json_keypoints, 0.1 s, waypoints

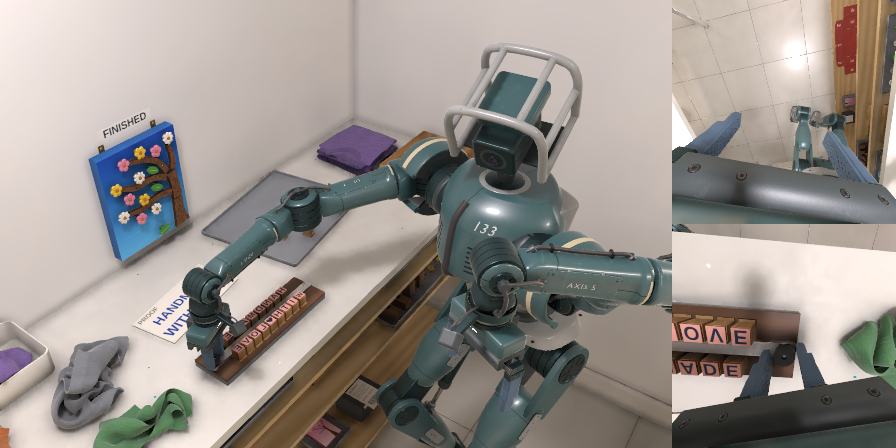R 632 -178 844, 0 0 -100, 74 67 0, 33. L 369 348 1164, 0 0 -100, 0 -100 0, 110. Base. Camera 866 832 1927, -38 -71 -59, -88 48 -1
{"right": {"points": [631.7, -178.0, 964.1, 612.4, -195.4, 844.1, 651.4, -160.1, 844.2]}, "left": {"points": [369.1, 348.0, 1284.4, 369.3, 282.9, 1164.5, 369.2, 412.9, 1164.3]}, "base": [0.0, 0.0, 0.000]}

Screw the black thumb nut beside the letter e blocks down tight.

{"right": {"points": [632.0, -178.1, 964.2, 618.6, -200.5, 844.2, 645.6, -155.3, 844.3]}, "left": {"points": [369.1, 348.0, 1285.4, 369.3, 282.9, 1165.5, 369.2, 412.9, 1165.4]}, "base": [-0.2, 0.0, 0.000]}
